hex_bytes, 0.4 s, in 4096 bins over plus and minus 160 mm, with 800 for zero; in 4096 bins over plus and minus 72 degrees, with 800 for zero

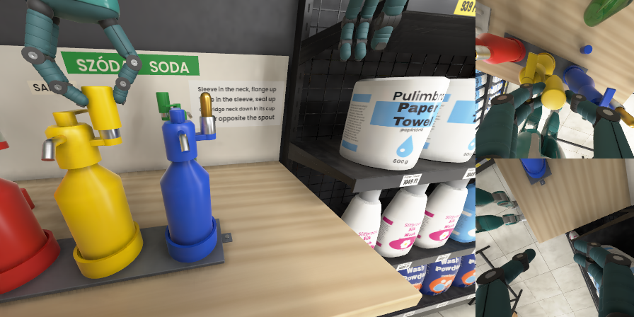R 190 -64 298, -1 100 0, 17 0 98, 59, tips 0 -39 145, 12 38 147, -12 37 147. L -195 5 258, 0 100 0, 86 0 52, 25, tips 0 21 144, 12 -22 146, -12 -20 146. Base. Camera 301, 0 37 93, 100 0 0

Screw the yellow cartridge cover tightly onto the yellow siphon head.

80080080080080080086C8008008008008008008008008007F27F77FB800802CEEEA5800800800800800800800800800800800800
